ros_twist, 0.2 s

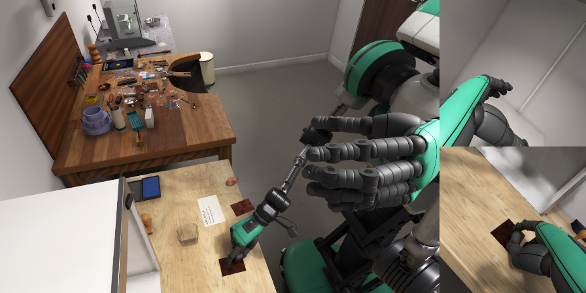R 518 38 -8, 21 7 -98, 93 30 22, 0, tips 33 78 94, 29 113 120, 5 40 64, -10 37 59, -22 38 55. L 498 266 660, 86 -50 -11, -50 -81 -31, 96, tips 15 12 123, 21 -106 124, 4 -106 125, -13 -107 122, -28 -104 102. Camera 645 467 854, -13 -74 -66, -97 22 -5

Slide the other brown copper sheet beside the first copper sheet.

right_twist: {linear: {x: -0.037, y: -0.018, z: -0.006}, angular: {x: 0.01, y: -0.01, z: 0.16}}
right_gripper: {position: 0.000}
right_thumb: {thumb_x: 0.000, thumb_y: 0.000, thumb_z: 0.000}
right_index: {index_x: 0.001, index_y: -0.007, index_z: 0.005}
right_middle: {middle_x: 0.000, middle_y: 0.000, middle_z: 0.000}
right_ring: {ring_x: 0.000, ring_y: 0.000, ring_z: 0.000}
right_little: {little_x: 0.000, little_y: 0.000, little_z: 0.000}
left_twist: {linear: {x: 0.000, y: 0.000, z: 0.000}, angular: {x: 0.00, y: 0.00, z: 0.00}}
left_gripper: {position: 0.096}
left_thumb: {thumb_x: 0.000, thumb_y: 0.000, thumb_z: 0.000}
left_index: {index_x: 0.000, index_y: 0.000, index_z: 0.000}
left_middle: {middle_x: 0.000, middle_y: 0.000, middle_z: 0.000}
left_ring: {ring_x: 0.000, ring_y: 0.000, ring_z: 0.000}
left_little: {little_x: 0.000, little_y: 0.000, little_z: 0.000}
